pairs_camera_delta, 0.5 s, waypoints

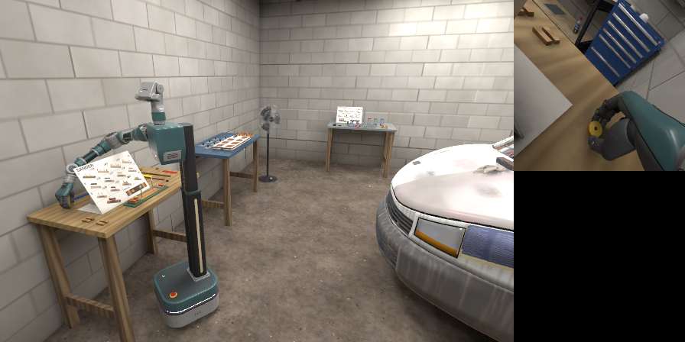R -1135 211 1671, 1 95 32, -7 32 -94, 19, tips 15 29 124, 24 64 126, 6 62 125, -10 40 61, -21 39 55. Base. Camera 768, 0 -94 -33

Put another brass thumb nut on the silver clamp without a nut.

position x=-1 y=-40 z=-14 grip=-15 thumb thumb_x=+1 thumb_y=+11 thumb_z=-3 index index_x=-1 index_y=-7 index_z=-2 middle middle_x=+0 middle_y=-4 middle_z=-1 ring ring_x=+0 ring_y=+1 ring_z=-4 little little_x=+0 little_y=+1 little_z=-3
